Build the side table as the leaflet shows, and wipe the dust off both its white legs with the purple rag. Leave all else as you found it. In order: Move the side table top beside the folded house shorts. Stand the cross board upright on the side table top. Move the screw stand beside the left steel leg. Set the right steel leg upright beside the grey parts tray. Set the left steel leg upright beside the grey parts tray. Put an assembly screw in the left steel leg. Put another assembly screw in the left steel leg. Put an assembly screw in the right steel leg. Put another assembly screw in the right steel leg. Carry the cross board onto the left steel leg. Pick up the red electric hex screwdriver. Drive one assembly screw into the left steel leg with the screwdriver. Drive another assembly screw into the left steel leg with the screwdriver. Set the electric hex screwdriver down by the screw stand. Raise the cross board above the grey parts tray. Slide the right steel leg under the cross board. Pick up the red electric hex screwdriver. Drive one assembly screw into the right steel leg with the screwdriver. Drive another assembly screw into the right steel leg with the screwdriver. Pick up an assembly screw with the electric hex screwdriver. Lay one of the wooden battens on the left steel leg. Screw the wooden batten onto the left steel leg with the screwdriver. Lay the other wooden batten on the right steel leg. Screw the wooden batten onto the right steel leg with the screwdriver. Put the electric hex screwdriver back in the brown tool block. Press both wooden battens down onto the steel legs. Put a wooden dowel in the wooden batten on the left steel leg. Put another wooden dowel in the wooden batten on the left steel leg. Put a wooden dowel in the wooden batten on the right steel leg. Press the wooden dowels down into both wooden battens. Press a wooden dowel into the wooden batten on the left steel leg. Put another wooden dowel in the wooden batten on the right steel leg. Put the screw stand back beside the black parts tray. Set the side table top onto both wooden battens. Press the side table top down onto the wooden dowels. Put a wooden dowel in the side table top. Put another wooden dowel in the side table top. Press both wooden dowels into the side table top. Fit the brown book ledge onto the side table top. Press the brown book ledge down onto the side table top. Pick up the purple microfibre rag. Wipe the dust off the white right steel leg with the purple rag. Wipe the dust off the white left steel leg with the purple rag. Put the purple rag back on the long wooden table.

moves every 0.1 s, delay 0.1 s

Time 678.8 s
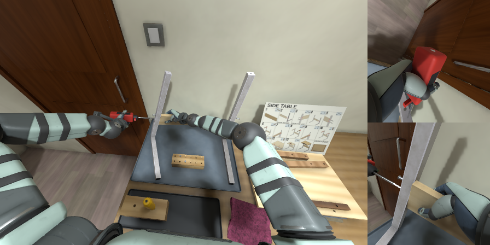C548 R474636379425566499480480596015t513522605i517551606m504549606r489549603e550577305 L423618373513499599538408494010t518474601i518449604m503453602r490446601e397547285 E506548

R497505495t500499500i500494500m500499499r500494500
R497505495499500501500i500494500r500499499
Rt501512497i500495498m500495498r501497499
Rt503532487i499485492m500489495r501494498 Lt505463480m501503498
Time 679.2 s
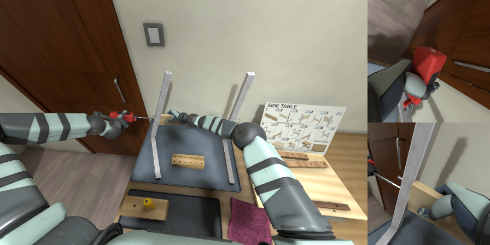C548 R474636379425566499481479596013t513522605i518547606m504548605r489547603e550577304 L423618373513499599538408494010t518474601i518449604m503453602r490446601e397547285 E506548

Rt506545473i498475484m501484492r501493497
Rt508547468i499472482m501483490r501491496
Rt508547468m502483491r501491496
Ri498473483
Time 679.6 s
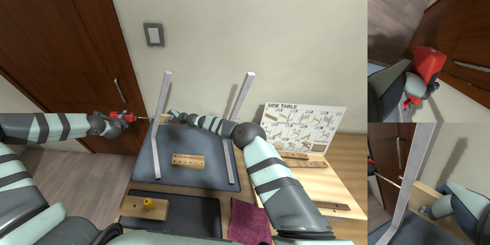C548 R474636379425566499480479596009t513524604i517546605m503546605r489546603e550577305 L423618373513499599538408494010t518474601i518449604m504454601r490446601e397547285 E506548

hold
Rr502491496
hold
hold
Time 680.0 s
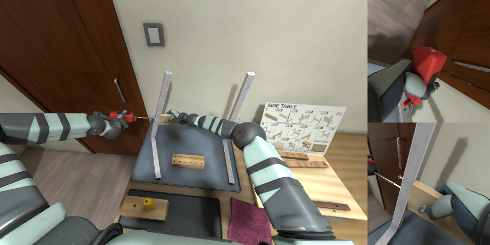C548 R474636379425566499480479596009t513524604i518546605m503546606r489546603e550577304 L423618373513499599538408494010t518474601i518449604m504454601r490446601e397547285 E506548

hold
R498505495499500502500
R498505494500500502500
R498505494502501503500
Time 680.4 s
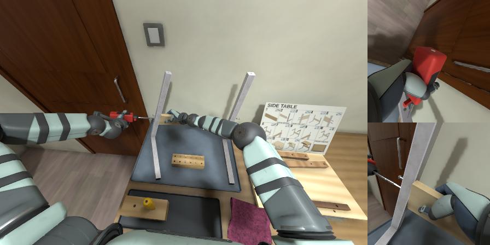C548 R474636378425566500480478596009t513524604i518546605m503546606r490546603e550577305 L423618373513499599538408494010t518474601i518449604m504454601r490446601e397547285 E506548

R498505494504502504500
R498505494505503504500
R498505494506504504500
R498505495507504505500
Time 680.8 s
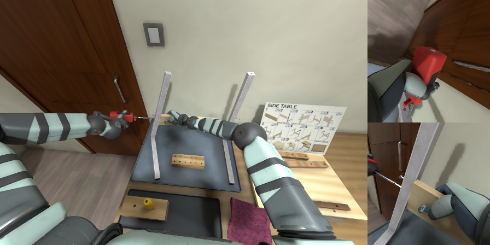C548 R474636378424565507483470594009t514524604i518546605m503545606r490545602e551578305 L423618373513499599538408494010t518474601i518449604m504454601r490446601e397547285 E506548

R499505496507504505500
R499506496507505505500
R499506496507506506500
R499506496508506507500
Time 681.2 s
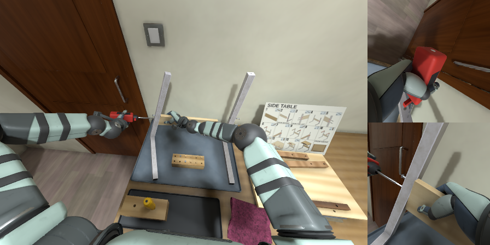C548 R473636378423562515485461591009t516523604i518546605m504544605r490543602e551579305 L423618373513499599538408494010t518474601i518449604m504454601r490446601e397547285 E506548

R499506497508506507500t504548468m501487492r500496498
R500506498508506507500
R500507498508507507500
R500507498508507507500e498525497
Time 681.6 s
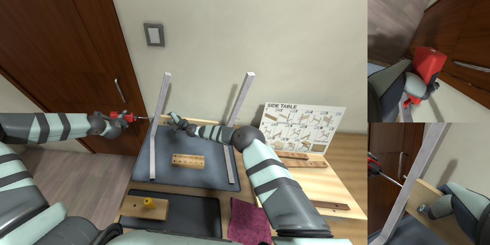C547 R473636378422558523489451586009t517522605i518545605m503542605r490541601e552581305 L423618373513499599538408494010t518474601i518449604m504454601r490446601e397547285 E506548

R500507498508507508500
R500507499506507508500t504549467m502488491r501497499
R500508499504506507500
hold
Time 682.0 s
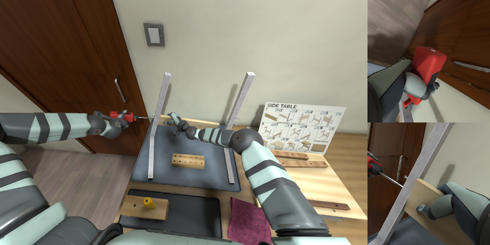C547 R473636378422555529491444582008t519522605i518545605m503541604r490539600e552584305 L423618374513499599538408494010t518474601i518449604m504454601r490446601e397547285 E506548

hold
hold
hold
hold
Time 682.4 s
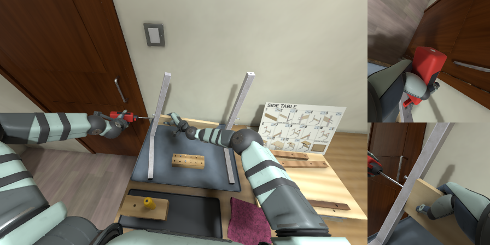C547 R474636378422555529491444582008t519522605i518545605m503541603r491539600e552585305 L423618374513499599538408494010t518474601i518449604m504454601r490446601e397547285 E506548

hold
hold
hold
R500507499502506507500
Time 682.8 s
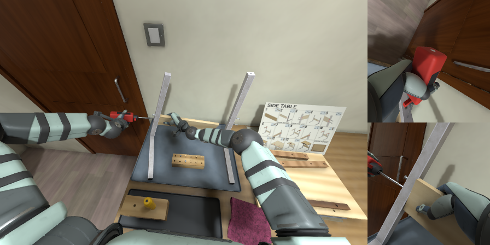C547 R474636378422555529491444582008t519522605i518545605m503541603r491539600e552585305 L423618374513499599538408494010t518474601i518449604m504454601r490446601e397547285 E506548

R500507499503506507500
R500507498505507508500
R500507498506507508500
R500506498507508508500
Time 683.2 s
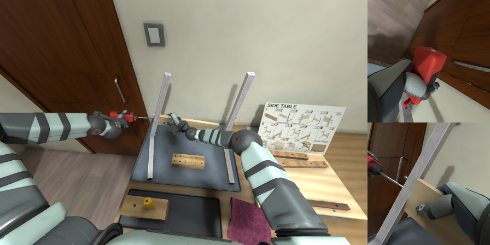C547 R474636378422553532492441580008t520521605i518544605m503540603r491538600e551586305 L423618374513499599538408494010t518474601i518449604m504454601r490446601e397547285 E506548

R500506498508508508500
R500505498508508508500m502491494r500498499
R500505498509508509500
R500505498509508509500
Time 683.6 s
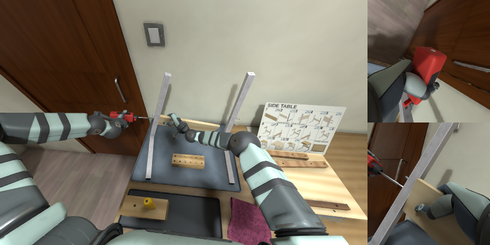C548 R474636377422550537495435576008t521521605i517544604m503539602r491537599e551587304 L423618373513499599538408494010t518474601i518449604m504454601r490446601e397547285 E506548

R500505499508508508500
R500505499507507509500
hold
R499505498506507508500
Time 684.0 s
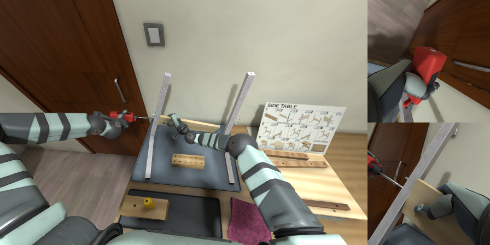C548 R474635377422547541497432573008t523519605i517543604m503538602r491536599e550590304 L423618373513499599538408494010t518474601i518449604m504454601r490446601e397547285 E506548

Li497532484m500504498
hold
R499505499
hold
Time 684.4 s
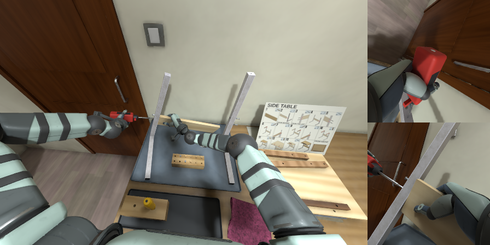C548 R474635377422547542497431572008t523519605i517542603m503537602r491536599e549590304 L423618373513499599538408494010t518474601i518449604m504454601r490446601e397547285 E506548

hold
hold
hold
hold
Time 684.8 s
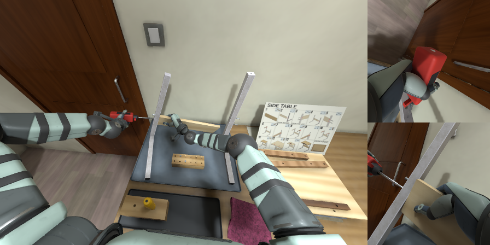C548 R474635377422547542497431572008t523519605i517542603m503537602r491536599e549590304 L423618373513499599538408494010t518474601i518449604m504454601r490446601e397547285 E506548

hold
hold
hold
R499505499503505508500
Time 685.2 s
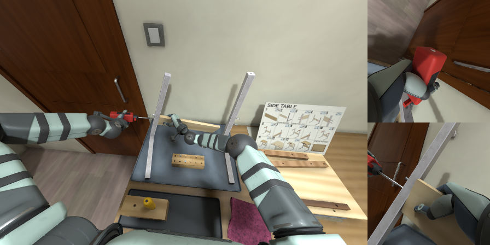C547 R474635378423547543498430572008t523519605i517542603m503538602r491536599e549590304 L423618374513499599538408494010t518474601i518449604m504454601r490446601e397547285 E506548

R500505499502504508500
R500504500500503507500
R500504500497503507500
R500503499495502507500 Lt504462479m500503499
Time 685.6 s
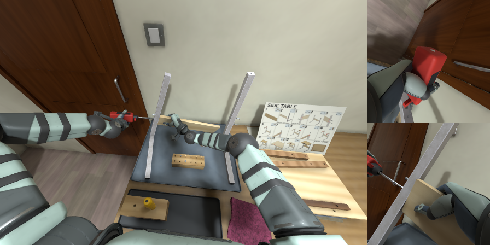C548 R474635377422549540497434575008t522520605i517543604m503538602r491536599e550588304 L423618374513499599538408494010t518474601i518449604m504454601r490446601e397547285 E506548

R500503499494501506500
R501502500494500506500t501550468i498475484m502490494r500499500
R501501499493499505500
R501501499491499505500
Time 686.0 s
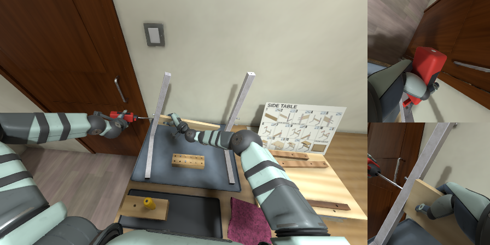C548 R474635377422552534496441581008t521522604i517544605m503540603r490538600e552586304 L423618373513499599538408494010t517474601i518449604m503454601r490446601e397547285 E506548

R501501499491498505500i498473482m502487491r501496498
R501500498491497504500
R501500497490497503500
R501500498490497503500
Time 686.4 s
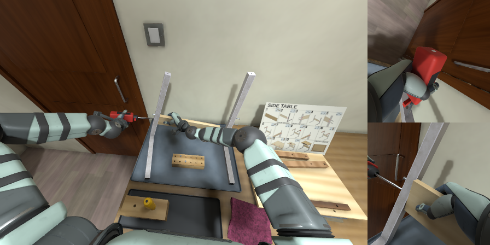C548 R474635377421556524494453588008t520523604i517544605m503541604r490539601e553581304 L423618373513499599538408494010t517474601i518449604m503454601r490446601e397547285 E506548

R501499498490496503500
R501499498490496503500
R501499498491497502500t502548469m502486490r501493496
R501499498494498502500
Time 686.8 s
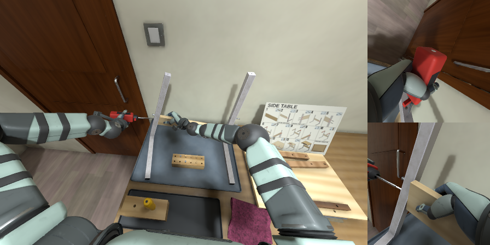C548 R474635376420558514490463592008t520522604i517544604m503542603r490540601e554579304 L423618373513499599538408494010t517474601i518449604m503454601r490446601e397547284 E506548

hold
Rt504548468i498475483
R501499497498500501500
hold
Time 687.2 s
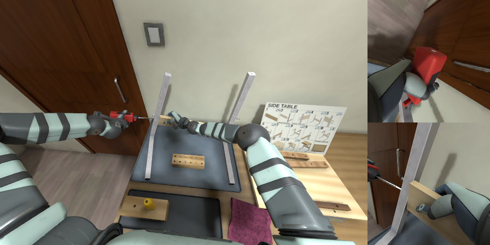C548 R474636376420558512489466593008t519522605i517544604m503542603r490540601e554579304 L423618373513499599538408494010t517474601i518449604m503454601r490446601e397547284 E506548

hold
hold
hold
hold
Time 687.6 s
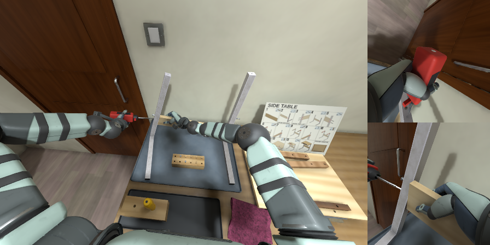C548 R474636376420559511489466594008t519522605i518543604m503542603r490540601e554578304 L423618373513499599538408494010t517474601i518449604m503454601r490446601e397547284 E506548

Lt506462479i497532485
hold
hold
Rt505548468i498475484
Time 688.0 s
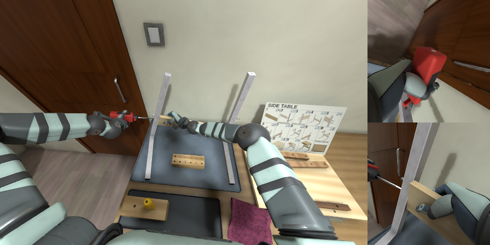C548 R474636376420559511489466594008t519522605i518543604m503542603r490540601e554578304 L423618373513499599538408494011t517474601i518448605m503454601r490446601e397547284 E506548

hold
hold
hold
Rt505548468r502492495
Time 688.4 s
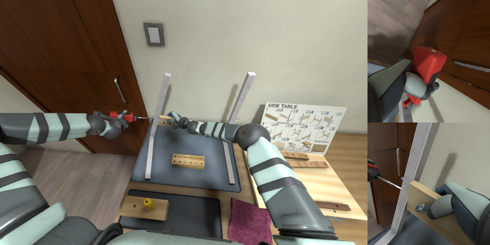C548 R474636376420559511489466593008t520522605i517544604m503542603r490540601e554578304 L423618373513499599538408494011t517474601i518448605m503454601r490446601e397547284 E506548

hold
hold
R501498498r498494496
hold
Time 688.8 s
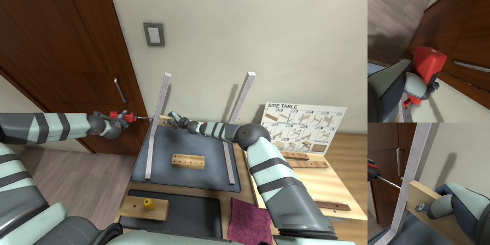C548 R474636376420559511488466593008t521522605i518543604m503541603r493540600e554578304 L423618373513499599538408494011t517474601i518448605m503454601r490446601e397547284 E506548

hold
hold
Rt505545473i498477486m502487492
Rt503523493i499489495m501494497r501497499
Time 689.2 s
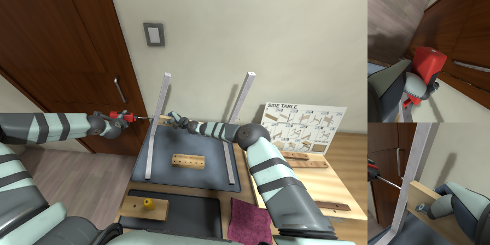C548 R474636376420559511488466593008t520522605i518543604m503541603r489540600e554579304 L423618373513499599538408494011t517474601i518448605m503454601r490446601e397547284 E506548

Rt500499500i500501500m501500500r501500500
Rm500501500r500501500
hold
Rt500501500i500501500m500501500r500501500
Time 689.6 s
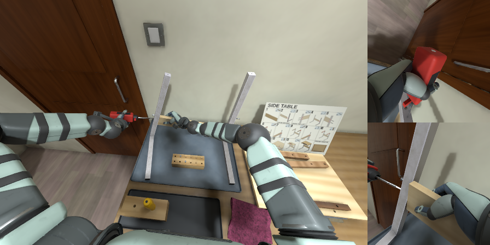C548 R474635376419558511489467594013t520519605i518545604m503543603r489541600e554578304 L423618373513499599538408494011t517474601i518448605m503454601r490446601e397547284 E506548

Rt499501500i500502500m500503500r500503500 Lt506462479i497534483
R501499498500500501500t498498499i500506500m500508500r500509500
Rt495498499i500511500m500513501r500515501
Rt494496500i500513501m500514502r500511501
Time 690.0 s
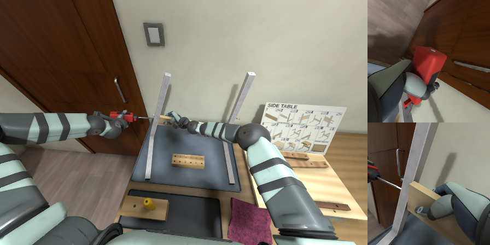C548 R474635376419558510489468594021t518518604i518551604m503551604r489550601e554579304 L423618373513499599538408494010t518474601i518449604m503454601r490446601e397547284 E506548

Rt495494500i500513501m500513501r500515501
Rt497492500i500512501m500512501r500514501
Rt499492500i500510500m500511500r500513501
Rt499495500m500507500
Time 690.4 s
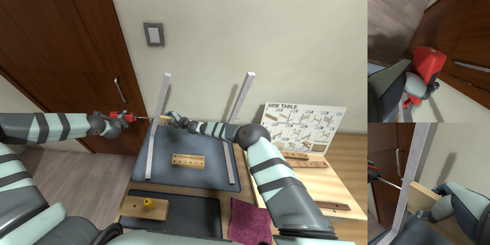C548 R474635376419558510489468594042t513511604i518566606m503565605r489565602e554579304 L423618373513499599538408494010t518474601i518449604m503454601r490446601e397547284 E506548

hold
hold
Ri500501500
hold
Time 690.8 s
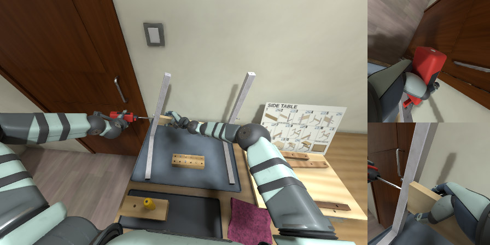C548 R474635376419558510489468594050t513508604i518570605m503571605r489570602e554579304 L423618373513499599538408494010t518474601i518449604m503454601r490446601e397547284 E506548

hold
hold
hold
hold
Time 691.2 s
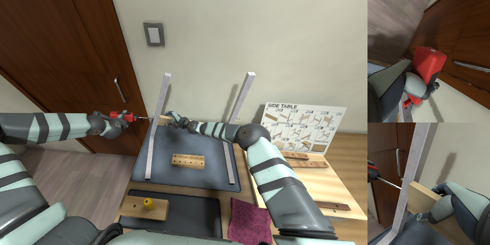C548 R474635376419558510489468594050t513508604i518571605m503571605r489570602e554579304 L423618373513499599538408494010t518474601i518449604m503454601r490446601e397547284 E506548

hold
hold
R502499498499499501500
R503498497498497502500
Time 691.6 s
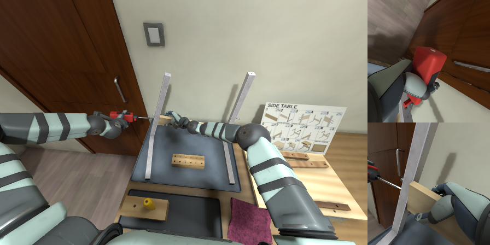C548 R474635376419558509488468594050t513508604i518571605m503571605r489570602e555579304 L423618373513499599538408494010t518474601i518449604m503454601r490446601e397547284 E506548

R504497496497495503500
R504496496496494504500
R505495495496493504500
R505494495496493504500
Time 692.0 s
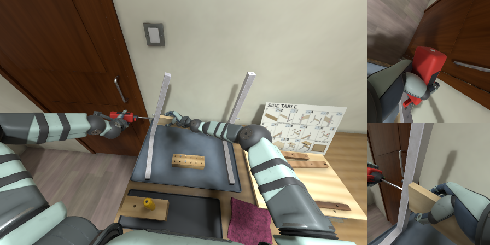C548 R475634374416554499481473594050t513508604i518571605m503571605r489570602e557580304 L423618373513499599538408494010t518474601i518449604m503454601r490446601e397547284 E506548

R505495495495493504500
R503495494496494504500
R501494494497495503500
R499494494
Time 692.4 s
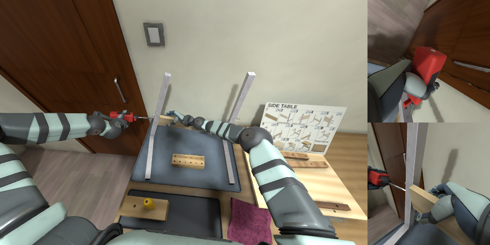C548 R476632372414549488474478594050t513508604i518571605m503571605r489570602e558582304 L423618373513499599538408494010t518474601i518449604m503454601r490446601e397547284 E506548

R497494493
R496494493
R497495494
R498496495
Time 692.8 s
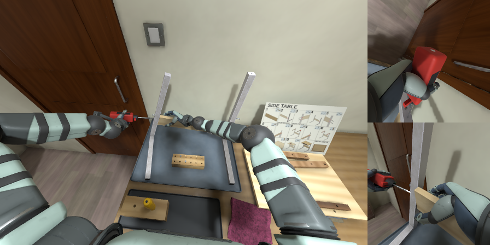C548 R475630370414549487474478594050t513508604i518571605m503571605r489570602e558580304 L423618373513499599538408494010t518474601i518449604m503454601r490446601e397547284 E506548

R498497497
R498497498
R497497498
R497498498
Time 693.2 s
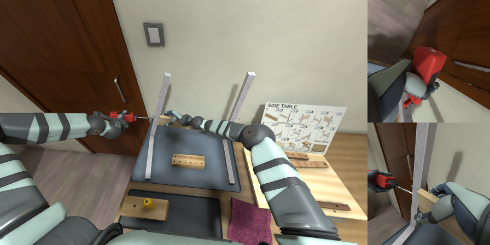C548 R473630370414549487474478594050t513508604i518571605m503571605r489570602e558579304 L423618373513499599538408494010t518474601i518449604m503454601r490446601e397547284 E506548

R498498498
R498498498
R498497498
R499497498
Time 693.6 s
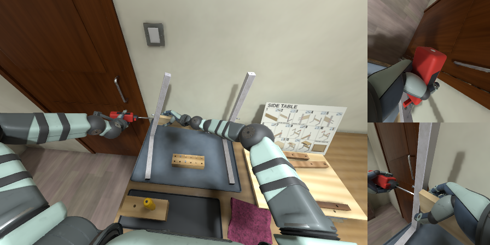C548 R472629370414549487474478594050t513508604i518571605m503571605r489570602e557579304 L423618373513499599538408494010t518474601i518449604m503454601r490446601e397547284 E506548

R499498498
R499498498
hold
hold
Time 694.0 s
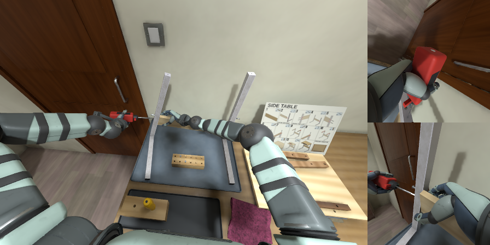C548 R471629370414549488474478594050t513508604i517570605m503571605r489570602e556578304 L423618373513499599538408494010t518474601i518449604m503454601r490446601e397547284 E506548

hold
hold
hold
hold
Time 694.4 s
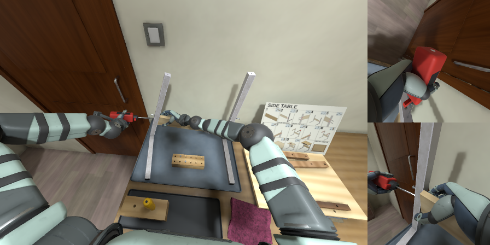C548 R471629370414549488474478594050t513508604i517570605m503571605r489570602e556578304 L423618373513499599538408494010t518474601i518449604m503454601r490446601e397547284 E506548

Ri501501500
hold
hold
hold
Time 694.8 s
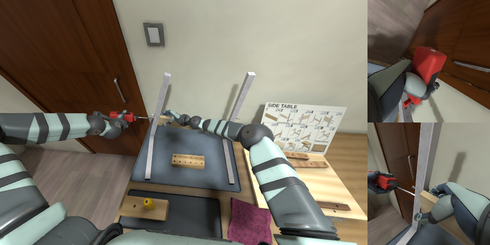C548 R471629370414549488474478594050t513508604i517570605m503571605r489570602e556578304 L423618373513499599538408494010t518474601i518449604m503454601r490446601e397547284 E506548

hold
Ri502501500
hold
hold
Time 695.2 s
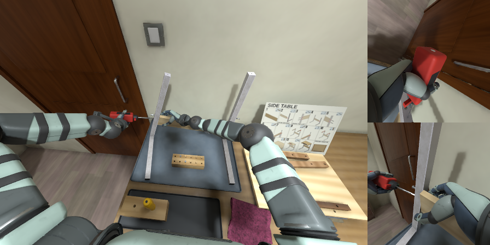C548 R471629370414549488474478594050t513508604i518570605m503571605r489570602e556578304 L423618373513499599538408494010t518474601i518449604m503454601r490446601e397547284 E506548

hold
R499498497
Lt505463480r500505499
R498498497
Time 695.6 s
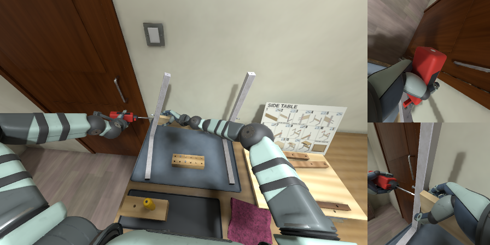C548 R471629369414549488474478594050t513508604i518571605m503571605r489570602e556578304 L423618373513499599538408494010t518474601i518449604m503454601r490446601e397547284 E506548

R498498497
R498498497
hold
Ri501501501
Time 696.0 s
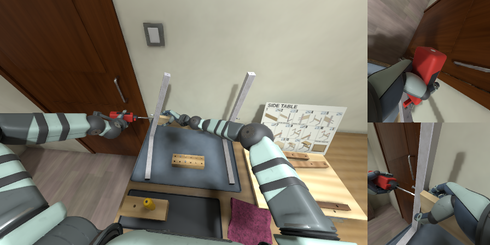C548 R471629369414549488474478594050t513508604i518570605m503571605r489570602e556578304 L422618373513499599538408494010t518474601i518449604m503454601r490446601e397547284 E506548

hold
hold
hold
hold
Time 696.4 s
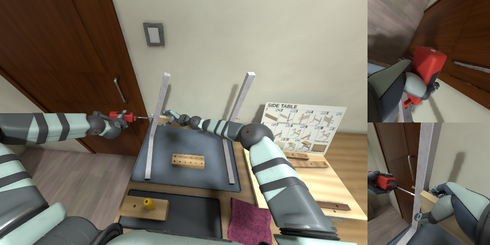C548 R471629370414549488475478594050t513508604i517570606m503571605r489570602e556578304 L422618373513499599538408494010t518474601i518449604m503454601r490446601e397547284 E506548

hold
R501499497 L497497498
R504498498i502502499 L493495498
R506498499501500500500 L490494498
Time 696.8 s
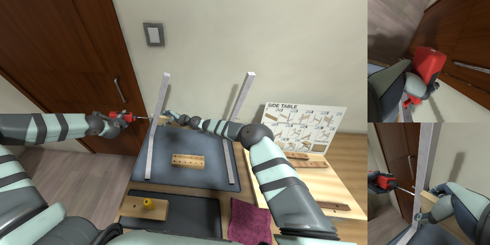C548 R471628369414549488474478594051t513508604i518571606m503571605r489570602e556578304 L421618373513499599538408494010t518474601i518449604m503454601r490446601e396547282 E506548

R507499499501501500500i500501499 L491494498
R505499499i499499500 L495497497
R503499499 L499497498
L501498499
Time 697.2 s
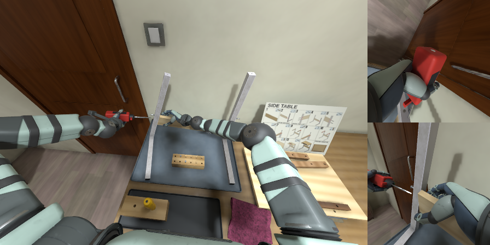C548 R473628370414549489475477594051t513508604i518571605m503571605r489570602e558578304 L418617372513499599538408494010t518474601i518449604m503454601r490446601e394547281 E506548

hold
hold
hold
R502498497 L502498498 B501500500
R504498495 L504498496 B503501502
